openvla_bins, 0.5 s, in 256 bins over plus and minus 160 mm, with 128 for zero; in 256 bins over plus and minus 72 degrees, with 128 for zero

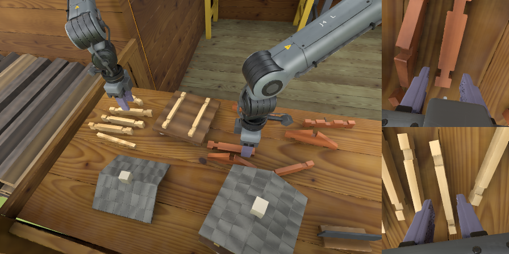R -240 -91 787, 9 59 80, 16 -80 58, 36. L 178 60 663, 9 59 80, 24 -79 56, 49. Camera 621, -9 -59 -80

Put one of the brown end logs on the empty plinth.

128 128 128 128 128 128 97 129 138 142 128 128 128 133
